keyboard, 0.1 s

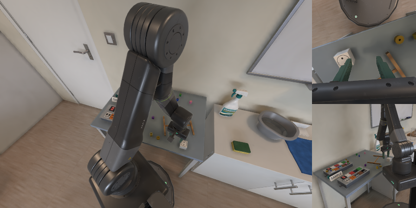R 119 663 292, 0 100 0, -86 -1 52, 56. Base. Head -43 50. Camera 737, 0 76 64, 100 0 0

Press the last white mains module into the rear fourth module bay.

> d14 f4 s6 q4
